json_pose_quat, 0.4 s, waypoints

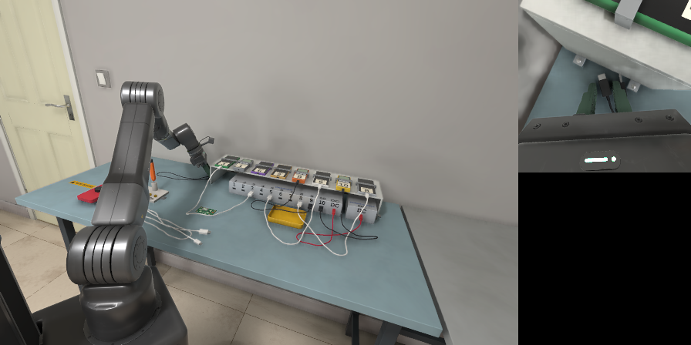R 536 479 17, 43 -22 -88, -44 -90 0, 25. Base. Camera 44 -508 505, 57 72 -40, 80 -60 5
{"arm": {"position": [0.536, 0.479, 0.017], "rotation": [0.058, 0.944, -0.220, 0.239], "gripper": 0.025}, "base": [0.000, 0.000, 0.000]}

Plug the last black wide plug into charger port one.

{"arm": {"position": [0.536, 0.479, 0.020], "gripper": 0.000}}
